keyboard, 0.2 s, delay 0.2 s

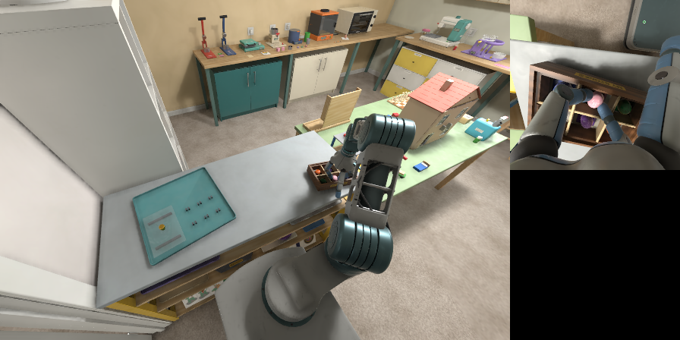R 395 723 592, 0 100 -1, -97 0 24, 19, tips 0 -18 158, 125 0 137, 0 20 158, -125 0 137. Base. Head -25 49. Camera 1564, 0 75 66, 100 0 0

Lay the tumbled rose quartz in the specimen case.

> z4
